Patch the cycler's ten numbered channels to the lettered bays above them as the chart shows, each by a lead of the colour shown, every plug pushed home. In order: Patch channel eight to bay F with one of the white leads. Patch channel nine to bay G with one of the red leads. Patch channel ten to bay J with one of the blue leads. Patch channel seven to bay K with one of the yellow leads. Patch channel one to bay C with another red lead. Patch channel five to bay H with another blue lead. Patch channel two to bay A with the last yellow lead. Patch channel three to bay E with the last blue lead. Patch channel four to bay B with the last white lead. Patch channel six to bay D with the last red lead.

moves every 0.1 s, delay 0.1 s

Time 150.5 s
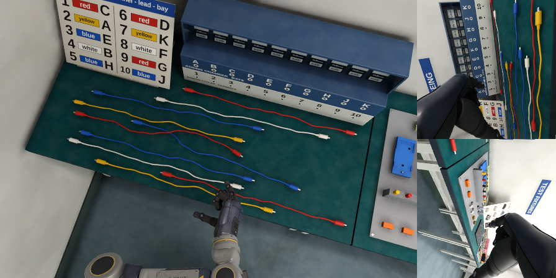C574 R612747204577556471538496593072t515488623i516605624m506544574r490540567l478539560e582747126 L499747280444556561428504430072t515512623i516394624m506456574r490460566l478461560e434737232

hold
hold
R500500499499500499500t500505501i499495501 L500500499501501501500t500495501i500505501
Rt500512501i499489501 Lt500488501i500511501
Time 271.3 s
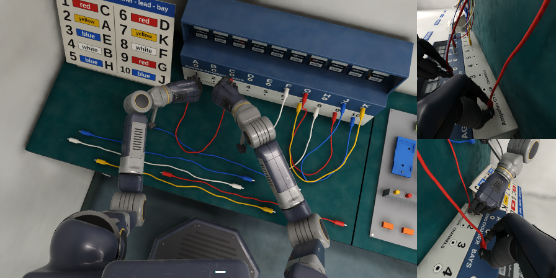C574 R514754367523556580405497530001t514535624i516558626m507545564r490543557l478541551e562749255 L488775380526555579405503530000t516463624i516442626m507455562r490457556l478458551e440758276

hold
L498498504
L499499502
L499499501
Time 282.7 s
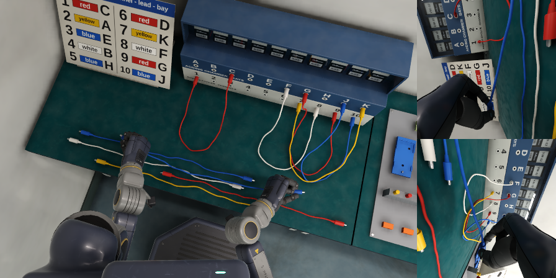C574 R559764286583556502500497600002t515534624i516557626m506545564r490541557l478541552e539756188 L436764327442556559430504428001t514465624i516443626m506456565r491459558l479459552e424745206

R503474501501482500500i501491497 L512474496500517500500t501491497i501509497l500499499
R505477508500482500500t502510497 L522477502500518500500t501492498i501508497r499498499
R507481514500482499500t502512496i502489496 L531481507500517500500r500499500
R509485519500482499500t502513496i502487496r500501499 L539486511500516500500m500500501l500501501
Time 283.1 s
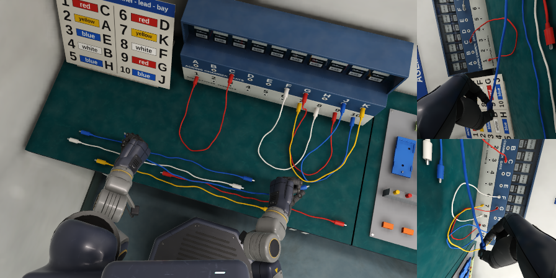C574 R560753288579557524473497596002t514534625i516557626m506545564r490542557l478541552e539752180 L442753325460556573414504450002t514465624i516442626m506455563r490458556l478458551e405738209

R511488523500482500500t502514496i503485495m500500499 L545490514500515500500
R512491525500483501500t502516495i503484494 L548493515500514500500
R511493525500484500500t502518494i503483493 L549494515500513500500
R510494525500485500500 L548496515500513500500
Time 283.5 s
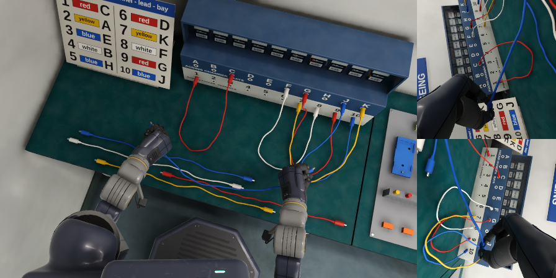C574 R565748298570556544449497586001t515534625i517556626m506545563r490543556l478541551e539756188 L461748331478556580404503471002t514465624i516442626m506455564r490458557l478459552e405749228

R510495525500486501500t502517494 L548497515500512500500
R511497526501486501500l500501499 L548498515500511500500t502490497i502510497
R511498526501486500500t502515495i502486494 L548498515500511500500
R511498526500487500500t502516495i502484494 L548499515500511500500t502489497i502511497m500500499l501500499
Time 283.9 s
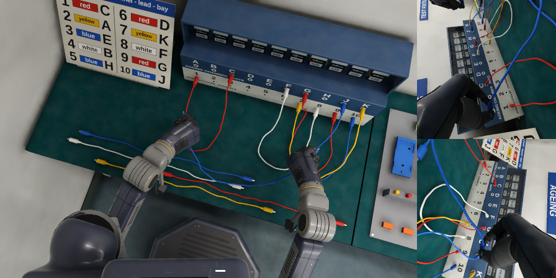C574 R569746310559556558432496573001t514534624i517556626m506545563r490543556l478542551e538761206 L484747337492556583401503489002t514465624i516442626m506455564r490458557l478459552e426760243

R511497525500487500500t502515495i502485494 L548500515500511499500t501491497i501510497r500499499
R511498525500487500500t502513496i502487496 L547501515500511499500t501489497i501511497
R511499526500487500500t501508498i501491498 L547502516501510500500t501488496i501513495
R511499526500488500500l500499501 L547503516501510500500t502486496i502514495l500499500
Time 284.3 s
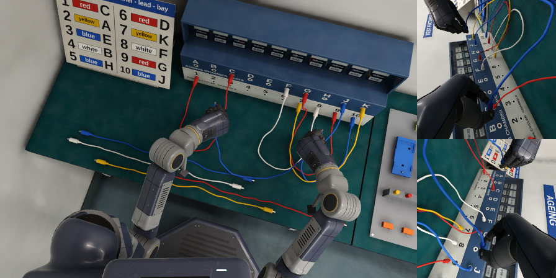C574 R574745322546556569418496558001t514534624i516557626m506545563r490543556l478542551e540762225 L506747344506556582400503505001t515465624i516442626m506455563r490457556l479459551e450762250

R511499526500488500500m500500501r500500501 L547505516500510499500t502485495i503516494e539489515
R511501526500488500500i502491497 L546509516500510499500t502483494i503517494e535488515
R511503525500488500500 L544514515500510500500e527489515
R509507522501490500500 L536524514500509500500e517492513
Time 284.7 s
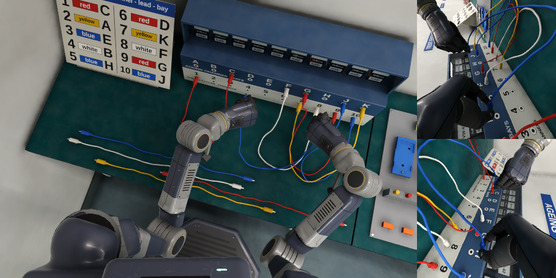C574 R579745334532556576409496541002t514534625i516557627m506545563r490543557l478541551e545758242 L528750351519556581402503521001t514465624i516442626m506455563r490457556l478458551e468757256

R506510519501493500500 L528533512500507499500
R503513512500496500500 L515539508
R501514506 L503539505
R501513504 L498535504
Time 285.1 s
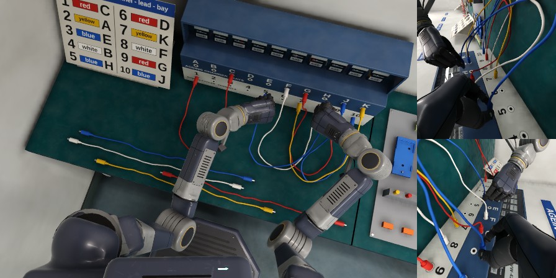C574 R583750343523556580405496530002t514534625i517557626m506545564r490543557l478541552e550755250 L542763356527556578405503530001t514464624i516442626m506455563r490457556l478458551e472755260

R501511504 L499526504t502486495i502515494
R500507502 L500514502t502491497i501510496m500500499
L499504501t502492498i501508497m500499500
Lm500500501l500501500
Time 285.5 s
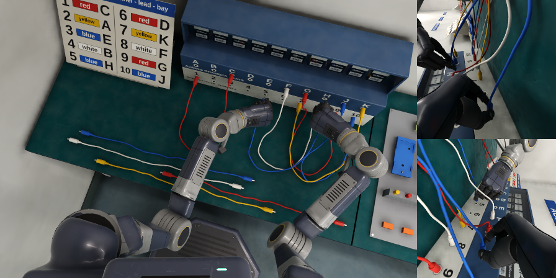C574 R583755345523556580405496530002t514534625i517557626m506545564r490543557l478541552e550755249 L542775358527556578405503530001t514465624i516442626m506455563r490457556l478458551e470756261

Rt502510497r500499500l501500501 Lr500501501l500501501
hold
hold
R499499500
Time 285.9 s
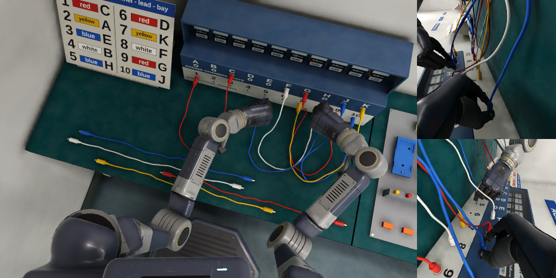C574 R583755345523556580405496530002t514534625i517557626m506545564r490542557l478541552e549755249 L542775358527556578405504530002t515465624i516442626m506455564r490458557l478459552e470756261

R498499500 L498499499
hold
hold
hold
L500500502t501489497i502511497
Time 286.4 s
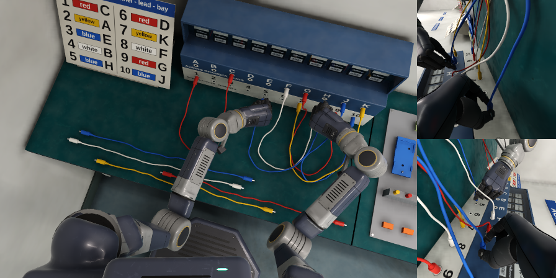C574 R583755345523556580405496530002t514534625i517557626m506545564r490542557l478541552e549755249 L541775358527556578405504530002t515465624i516442626m506455564r490458557l478459552e469756261

L501500504t501488496r500499499l501500499
L501500503i502512496m500500499
L501500502l500499499
L500499502
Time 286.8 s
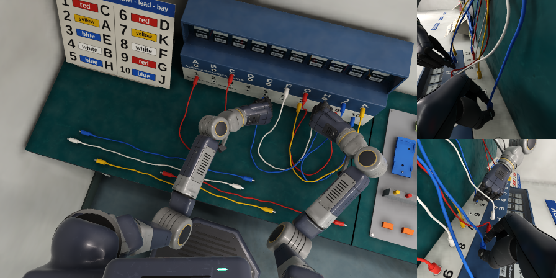C574 R583755345523556580405496530002t514534625i517557626m506545564r490542557l478541552e549755249 L542775360527556578405504530001t514464624i516442626m506455564r490457556l478459551e470756262

L500498502500501500500
L499499502
L499499503t502487496i502513496
L500499503t502485495i502515495
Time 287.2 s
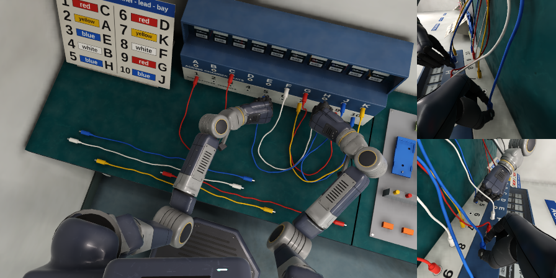C574 R583755345523556580405496530002t514534625i517557626m506545564r490542557l478541552e549755249 L542775360528556578405503531001t514465624i516442626m506455563r490457556l478458551e471755263

L499499503t502483494i503517494
L499499503t502481493i504519492
Lt502479492i504522491
Lt502477491i503524490
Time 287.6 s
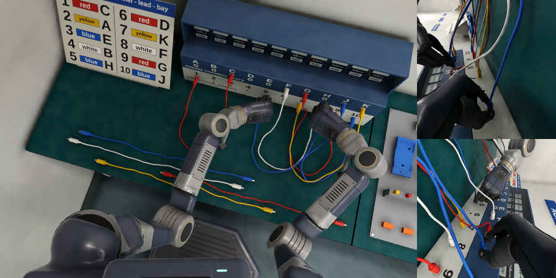C574 R583755345523556580405496530002t514534625i517557626m506545564r490542557l478541552e549755249 L543775361528556578405504531000t515464624i518442626m506455563r490457556l478458551e472755263

hold
hold
hold
hold
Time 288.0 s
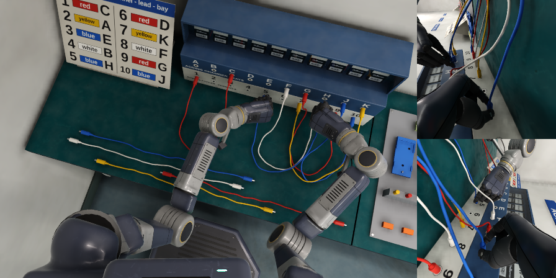C574 R583755345523556580405496530002t514534625i517557626m506545564r490542557l478541552e549755249 L543775361528556578405503531000t514464624i516443626m506455563r490457556l478458551e472755263

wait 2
Lt504473488i505527487
L499499503t505468484i507532483
L499499505t505467484
L499499506i507533482e506496503
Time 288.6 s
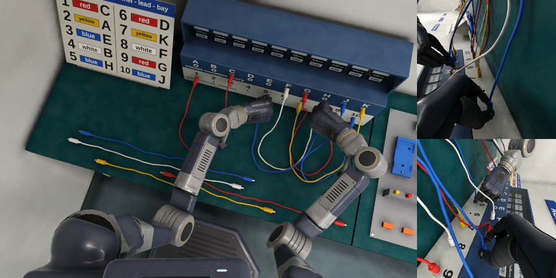C574 R583755345523556580405496530002t514534625i517557626m506545564r490542557l478541552e549755249 L543775361528556578405503531000t515464624i516443626m506455563r490457556l478458551e472755263

L498498507i507533482
Rt503509498m500499501 L498498508
L499498509
L498498510
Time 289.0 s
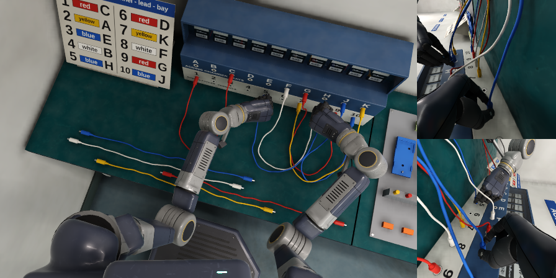C574 R583755345523556580405496530002t515534625i517557626m506545564r490542557l478541552e549755249 L543775362528557577405503532000t515464624i516443626m506455563r490457556l478458551e473754264

L498498510
hold
L497498505
L497498503
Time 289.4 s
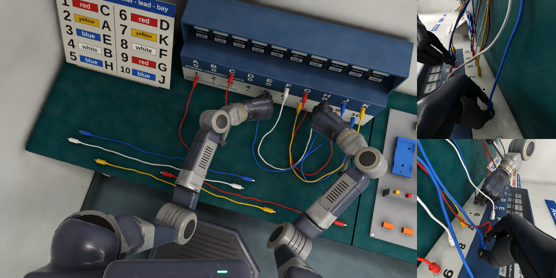C574 R583755345523556580405496530002t516534625i517557626m507544565r490542557l478541552e549755249 L543775363528557577405503532000t516464624i516443626m506455563r490457556l478458551e474753265

hold
Rt501509497 L497498503
hold
hold
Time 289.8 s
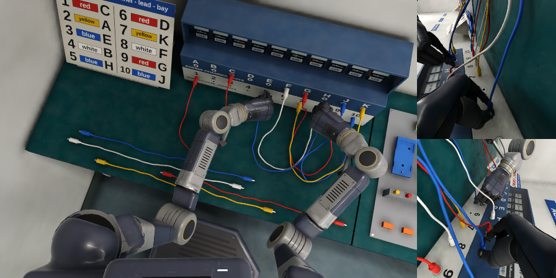C574 R583755345523556580405496530002t516534625i517557626m507544565r490542557l478541552e549755249 L543775363528557578405503532000t515464624i516443626m506455563r490457556l478458551e473754264

hold
hold
hold
R499499502t500511497i501489496 L498499502t502475489i505526488
R499500504500500499500t500512497i501488496m500501499r500501499l500500499 L498499501t501491497i502509497
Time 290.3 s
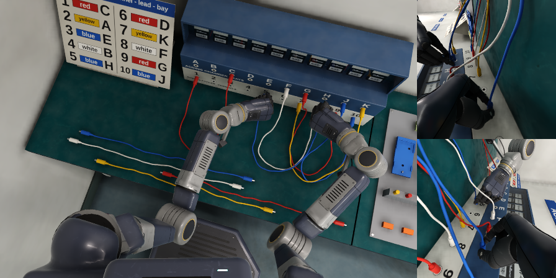C574 R583755345523556580405496530002t516534625i517557626m507544565r490542557l478541552e549755249 L543775363528556578405503532000t515464624i516443626m506455563r490457556l478458551e473754264

R499500504t501512496 L499499501t500501500i500499500
R499499504i502488496m500501498 L499499500t500502500i499498500
R500498503500499500500 L499499499t500503500i499497500
R501498502499499500500 L499498499t500504500i499497500
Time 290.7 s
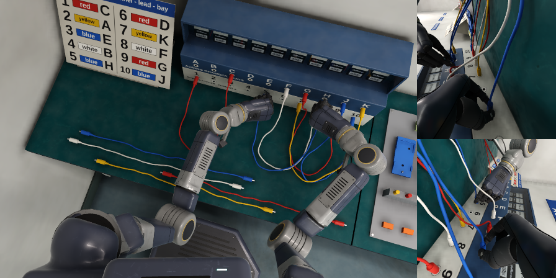C574 R583755347523556580405497530002t515534624i516557626m507545563r490543556l478541551e550754250 L543775363528556578405504531003t515466624i516440626m506455563r490457556l478458551e473754264

R501498502499499500500t501514496i502485495 L499498498t500508500i499492499m500502503r500502503l501502502
R501499503499499500500t501516495i503483493 Lt500506500i499494499m500501507r500501503l500501503
R501499503500499500500t501518494i503481492 L499499498i500496499m500501505r500502507l500501504
R501498503500499500500t502521493i504479491 L499499498m500500503l500501503
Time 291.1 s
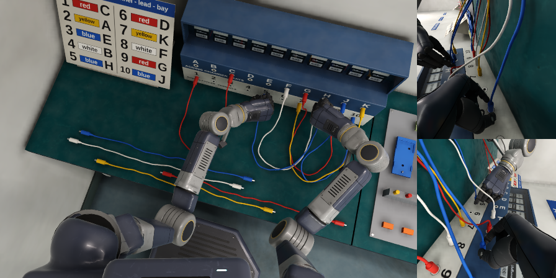C574 R583755348521557579404497528001t515534624i517556626m507545563r490543556l478541551e551753252 L543774362527556578405503531013t515473624i515433626m507457567r490458559l478459553e473754264

R501498503500499500500t502523491i504477490 Li500501500m500500502r500500504l501502504
R501499502t502524491 Li500501500m500500502r500500502l501502503
Ri504477489l500501499 Lm500500502r500500502l501501504
Rt501523491 Lm500500502l500500502
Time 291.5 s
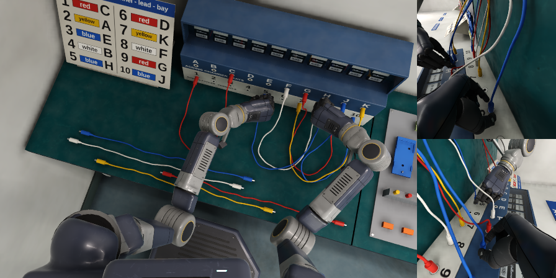C574 R584755348520558579404497527001t515535624i516556626m507545563r490543556l478541551e552753253 L543774362527556578405503531013t515473624i515433625m507457570r490459564l479461558e473754264

Lm500500502r500500502
Lm500500502
Lm500500502
Rt502525490i502476489 Lm500500502
